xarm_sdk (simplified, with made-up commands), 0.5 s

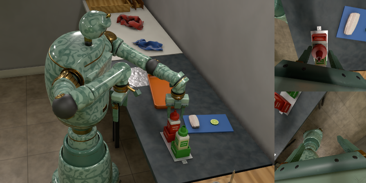R 334 -239 1126, 0 0 -100, 0 -100 0, 110. L 550 -20 996, 1 -1 -100, 95 32 0, 56. Base. Camera 738 -1333 2053, -24 78 -57, 95 31 4
right.set_servo_cartesian([333.8, -239.0, 1125.9, 179.7, 0.1, 0.1])
right.set_gripper_position(850)
left.set_servo_cartesian([549.9, -20.0, 995.8, 179.8, 0.5, 108.4])
left.set_gripper_position(430)
base.move(0.0, 0.0, 0.0)

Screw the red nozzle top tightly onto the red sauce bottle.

right.set_servo_cartesian([333.8, -239.2, 1125.9, 179.7, 0.1, 0.1])
left.set_servo_cartesian([549.5, -20.5, 996.4, 180.0, 0.6, 149.3])
base.move(-0.1, -0.1, 0.0)
